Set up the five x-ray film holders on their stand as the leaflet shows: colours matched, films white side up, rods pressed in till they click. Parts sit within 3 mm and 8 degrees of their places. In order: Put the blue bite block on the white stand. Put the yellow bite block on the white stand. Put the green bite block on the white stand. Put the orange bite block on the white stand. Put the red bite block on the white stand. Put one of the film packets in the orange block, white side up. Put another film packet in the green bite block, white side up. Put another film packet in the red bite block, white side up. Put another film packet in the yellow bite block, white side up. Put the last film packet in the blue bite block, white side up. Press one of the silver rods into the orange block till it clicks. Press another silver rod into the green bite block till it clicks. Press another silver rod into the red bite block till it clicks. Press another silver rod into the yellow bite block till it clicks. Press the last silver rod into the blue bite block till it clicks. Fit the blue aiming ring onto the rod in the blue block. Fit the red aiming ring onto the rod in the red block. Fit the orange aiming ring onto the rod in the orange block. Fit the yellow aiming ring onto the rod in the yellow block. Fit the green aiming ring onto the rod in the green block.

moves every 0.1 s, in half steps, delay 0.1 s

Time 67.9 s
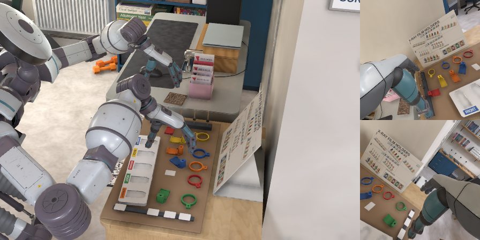C533 R504735570500600500600501495119t521486652i530630654m506630655e436715469 L493741689500600500400500505119t522514652i530370654m506370654e408742773

hold
Li499500500m500502500
Li497500500m500524498
Li495500500m500553482
Li494500499m502565454
Li495500499m503545450
Li497498499m502519466
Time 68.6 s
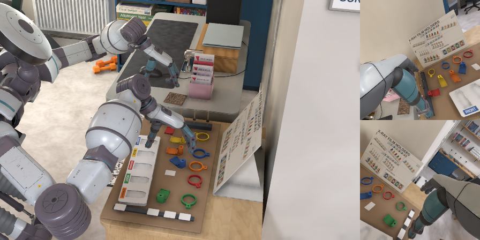C533 R504735570499600500600501495119t521486652i530630654m506630655e436715469 L493741689500600500400500505088t522514652i524374654m507436620e408742773

hold
Lm500502492
Lm500500494
R500496500 L500496500
R500486500e506514508 L500486500e501494496
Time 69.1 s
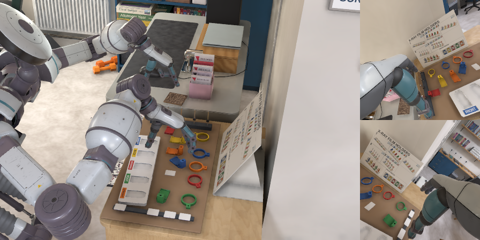C533 R504735570499600500600501495119t521486652i530630654m506630655e437715469 L493741689500600500400500505085t522514652i522370653m508446594e408742773

R500474500e508516513 L500474500e501484496
R500462500e507506515 L500462500e499472496
R498454499e505492515 L498454499e502464494
R497442501e507484517 L500442500501500498500e505458493
R500442500e507480517 L500440500e507458492
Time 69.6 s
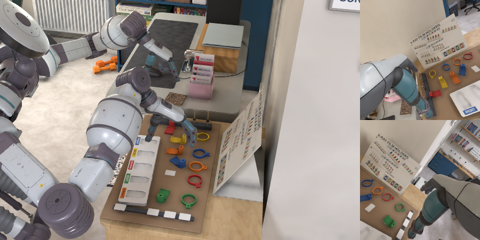C533 R503726570500600500600500495119t521486652i530630654m506630655e438715472 L493732689500600500400500506085t522514652i522370653m508446593e409734771

R502444501e505476515 L500442500e506460494
R502450501e502474511 L500450500e502460494
R500452500499500497500e500472511 L500452500e501458496
R498452499e500472511 L500452500e501458496
R497452501e500470511 L500452500e501458496
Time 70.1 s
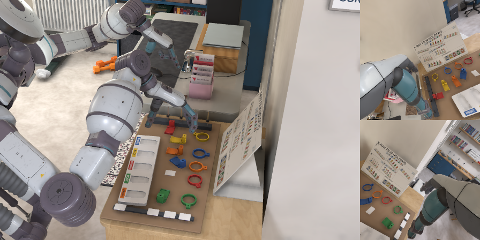C533 R504712570500600500600500495119t521486652i530630654m506630655e439708476 L493717689500600500400500506085t522514652i522370653m508446593e410723770

R500454500e500468511 L500454500e499458497
R502454501e499468510 L500454500e499458497
R500454500e499468510 L500454500e499458497
R500452500e499468510 L500452500e499458497
R500456500e499470510 L500454500e497458497
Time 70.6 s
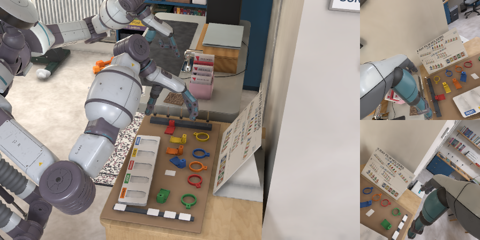C533 R503700570501600500600499495119t521486652i530630654m506630655e439700478 L493705689500600500400500506085t522514652i522370653m508446593e410712769

R500456500e498470512 L500456500e494458498
R500456500e496472511 L500458500e494458498
R500462500e495476513 L500462500e492460497
R500476500499500502500e492482512 L500474500e488462498
R502488501e493498513 L502486501e488476498
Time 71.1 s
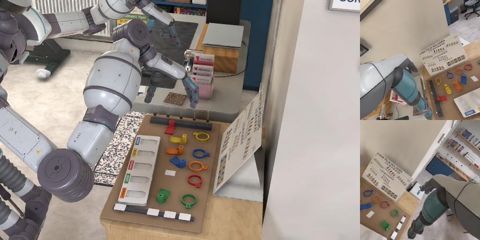C533 R503689570501600500600499495119t521486652i530630654m506630655e437693481 L493695689500600500400500506085t522514652i522370653m508446593e408702768

R502500501e498510512 L502498501499500502500
R502506501
hold
L500496500
hold
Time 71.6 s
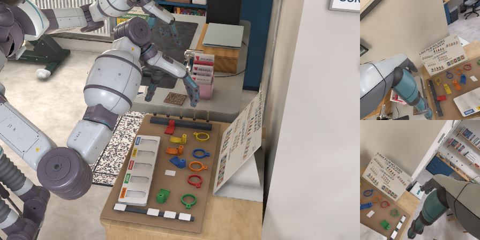C533 R504689570500600500600500495119t521486652i530630654m506630655e437695483 L493694689499600500400499506085t522514652i522370653m508446593e408701768

R493496495500498500500e493492489 Lt500498501i500502501
R479492480500492500500e472470458 Lt500495502i500505502
R460488463500484500500e442446424 Lt500491501i500508501
R438484442502476501500e415450409 Lt500490501i500510501
R423478429502468501500e399470407 Lt500490500i500509500
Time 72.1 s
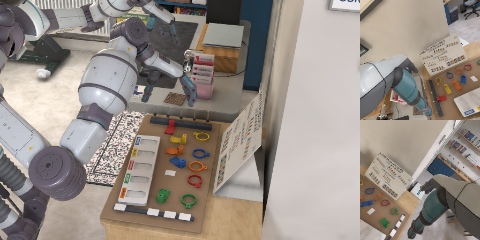C533 R499688565500600499600500503119t521486652i530630654m506630655e427687471 L493694689499600500400499506073t522506653i522380656m508446593e407701768

R410480418502464501500e380486407 Lt500490500i500507499
R403476413502460501500e361486407 Lt499490500i499507499
R399476407501458503500e345474411 Lt500490499i500508499
R397476407501456503500 Lt500490495i500510495
R400476410501458503500 Lt501490488i501510490
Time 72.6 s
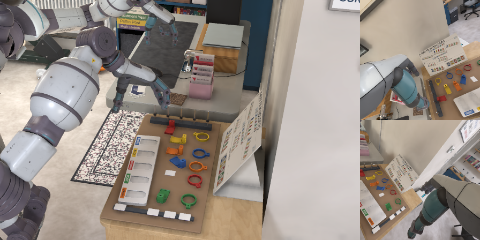C533 R475682544500600499593500536119t521486652i530630654m506630655e391681448 L493694689500600500400500506049t522489653i522394654m508446593e407701768

R405478416501462503500 Lt502490484i502509486
R418480427501466503500 Lt502493486i503508486
R431482438501472503500 Lt501493491i502508491
R449486452501478503500 Lt500492496i501509496
R463490466501484503500 Lt500497499i500503499
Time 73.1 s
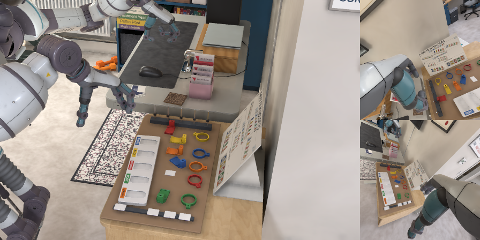C533 R454677525501600500578500562119t521486652i530630654m506630655e354666440 L493694689500600500400500506026t524474634i525410635m508446593e407701768

R481496481 Lt500499500i500504500
Li500502500
R501500498 Lt500497500
Lt500499500
hold
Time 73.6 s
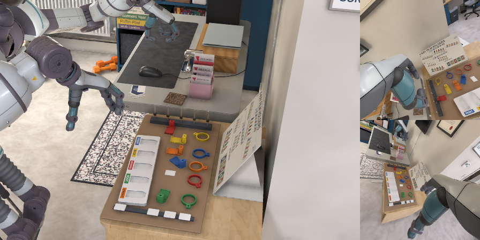C533 R450676522500600500575500566119t521486652i530630654m506630655e349663440 L493694689500600500400500506020t524471633i525415635m508446593e408701768

L500500500t500497500
L507502498499498497500t500497499i500503499m500500499
L516504497497496497500t500499500i500501500m501500500
L527508497496496494500m501500500e500500500
L535512496494494494500t500500501m500500501e499496502
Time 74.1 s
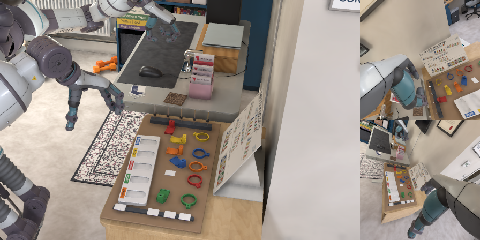C533 R450676522500600500575500566119t521486652i530630654m506630655e349663440 L495695688501600499400501504017t524468633i526417635m509446593e408702767

L544516494493492491500t500499500m499500500e499496502
L551520493491490488500e500500500
L559524495490490486500e498502499
L568528494491490484500e497504501
L573532496490488481500e498502499
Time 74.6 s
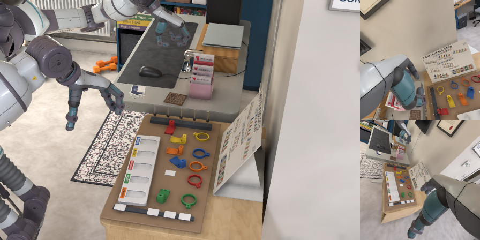C533 R450676522500600500575500566119t521486652i530630654m506630655e349663440 L508699687510599492401510496016t524468633i526416635m508446593e409701767

L578536496488488479500e498502499
L580542496489490477500e497504501
L582548497489492477500e497504501
L582552497488494475500e498504499
L577556497488496473500e496504501
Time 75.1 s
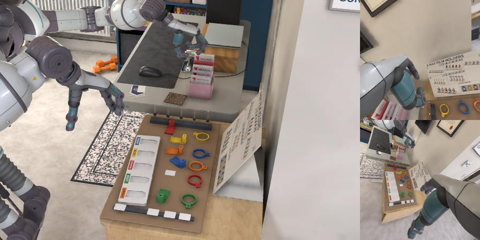C533 R450676522500600500575500566119t521486652i530630654m506630655e349663440 L529710685527595485404525486016t524468633i526416635m508446593e410702766

L572566495490498473500e496506501
L566570493492502474500e498504499
L556576490492508474500e498504499
L544588488493514476500e496506501
R500500500 L532596486494518481500e496508501
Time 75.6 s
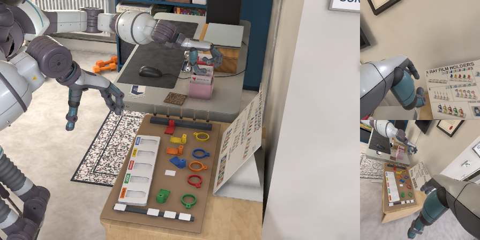C533 R450676522499600500575500566119t521486652i530630654m506630655e349663440 L547727683546586477411544485016t524468633i526416635m508446593e410703766

L519596481496522482500e498506499
L510574478499530478500e497502501
L500546475506536477500e497496503
L493526466508542477500e502494501
L491500442509548475500e515492495
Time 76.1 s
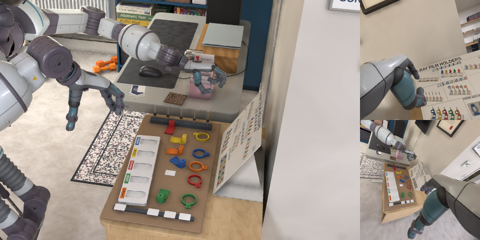C533 R450676522500600500575500566119t521486652i530630654m506630655e349663440 L551745677553577465419558507016t524468633i526416635m508446593e410703766

L491476423509554474500e528490487
L486472414512556477500
L475484419515556482500
L467496431517556487500e536482483
L459508443522554493500e536480483
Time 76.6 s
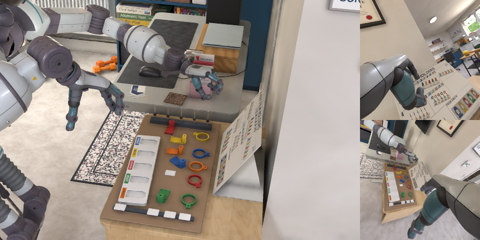C533 R450676521499600500575500566119t521486652i530630654m506630655e349663440 L547741657548572450445569547016t524468633i526416635m508446593e418699762

L455518459527552497500e533480484
L455528471528550499500e531478483
L455534484531548502500e531478483
L456538497532544505500e531476483
L460542511535538510500e529476485
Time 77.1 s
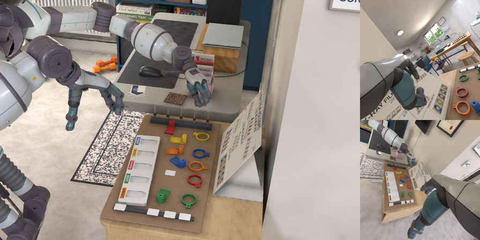C533 R450676522499600500575500566119t521486652i530630654m506630655e349663440 L534747649528583452475554580016t524468633i526416635m508446593e425695758

L465538522535534510500e526474486
L469534529535530510500e526476486
L472532537535526510500e524478487
L477526541534524512500e522478486
L482522540532520511500e520480486
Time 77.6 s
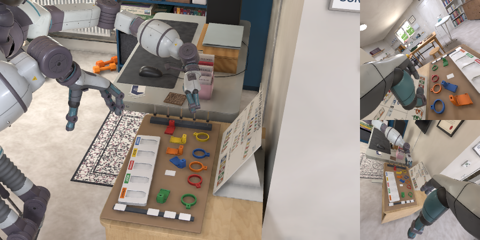C533 R450676522499600500575500566119t521486652i530630654m506630655e349663440 L525758657511596473496527596016t524468633i526416635m508446593e430689755

L486518540528516510500
L489514537525512507500
L492510535523510506500
L494508530519508507500
L495502521513506505500
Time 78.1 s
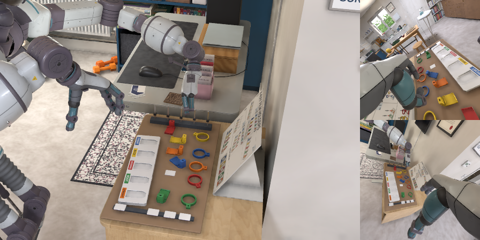C533 R450676522499600500575500566119t521486652i530630654m506630655e349663440 L521762668502600494507505600016t524468633i526416635m508446593e434685753

L495504513509504503500
L500500506
hold
L500500500
hold
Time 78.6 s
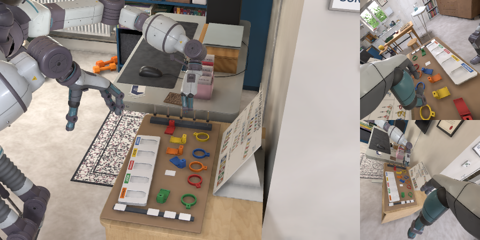C533 R450676522499600500575500566119t521486652i530630654m506630655e349663440 L521763670500600500509500600016t524468633i526416635m508446593e434684753

hold
L500504481500506500500
L499512460500514500500
L501532430500526500500
L502550410500536500500
L501564394499542502500
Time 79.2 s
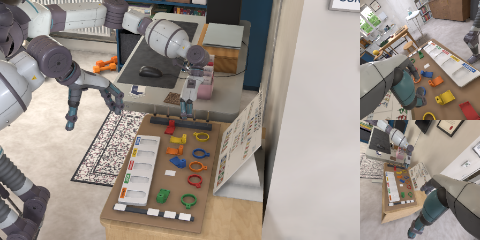C533 R450676522500600500575500566119t521486652i530630654m506630655e349663440 L521768658500600499526501597016t524468633i526416635m508446593e443689744

L502568392499544502500
L502566392500544500500
L500564396500542500500
L500556409500536500500
L501546426500530500500
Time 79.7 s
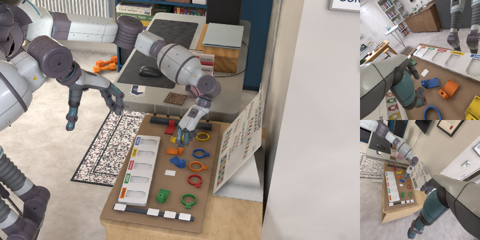C533 R450676522499600500575500566119t521486652i530630654m506630655e349663440 L521785631498600498559502581016t524468633i526416635m508446593e458700716

L500534447500522500500
L500522464501516498500
L500512481
L500504494
L500500500500500500500
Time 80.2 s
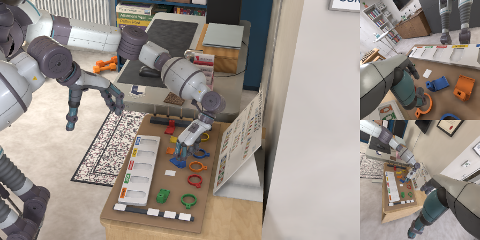C533 R450676522499600500575500566119t521486652i530630654m506630655e349663440 L521790623499600499569502573016t524468633i526416635m508446593e462703706

hold
L500500500
L497502501
L488512509
L481524517500502500500
L481538517
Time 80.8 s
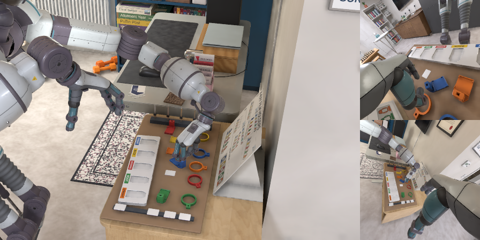C533 R450676521499600500575500566119t521486652i530630654m506630655e348663440 L519793625499600499569502572016t524468633i526416635m508446593e461704707

L488544511498504499500
L494540504
L499530502
L500516500
hold
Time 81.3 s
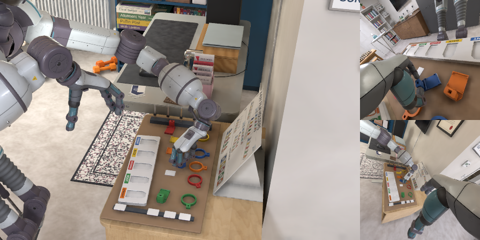C533 R450676522499600500575500566119t521486652i530630654m506630655e349663440 L518801626499600498570503571016t524468633i526416635m508446593e459708707

hold
Lt500497500i500503500
Lt500493500i501507500
Lt500490500i501509500
Lt500492500i501505500
